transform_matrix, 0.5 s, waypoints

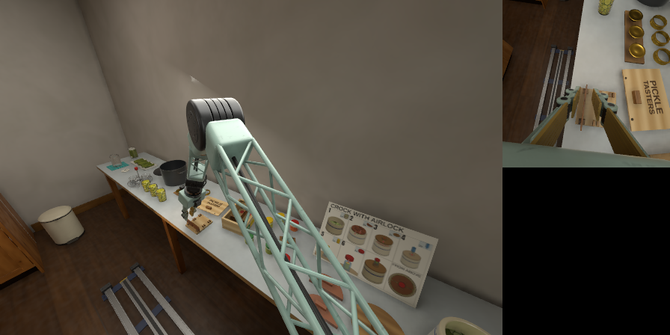R 868 598 103, 25 34 -91, 80 -59 0, 32. Base. Head 0 27. Camera 72 210 830, 89 0 -45, 0 -100 0
matrix: 0.539 0.804 0.252 0.868 0.730 -0.595 0.336 0.598 0.420 0.003 -0.908 0.103; gripper: 0.032
base: 0.000 0.000 0.000
head: 0.000 0.466

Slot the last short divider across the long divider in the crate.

matrix: 0.545 0.799 0.252 0.868 0.723 -0.601 0.341 0.598 0.424 -0.004 -0.906 0.059
